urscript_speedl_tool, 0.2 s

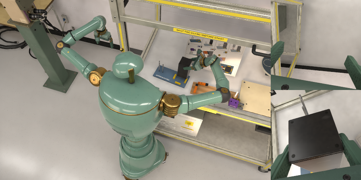R 288 1368 1080, -70 59 39, 50 2 87, 78. L -308 1250 1203, 0 100 0, -89 0 45, 110. Base. Camera 1539, -6 84 54, 100 7 0

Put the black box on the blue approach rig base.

speedl(in_tool([-0.015, -0.094, 0.056, -0.04, -0.01, 0.03]), a=5) # right
rq_move(163) # right
speedl(in_tool([0.000, 0.000, 0.000, 0.00, 0.00, 0.00]), a=5) # left
rq_move(0) # left
set_base([0.000, 0.000, 0.00])
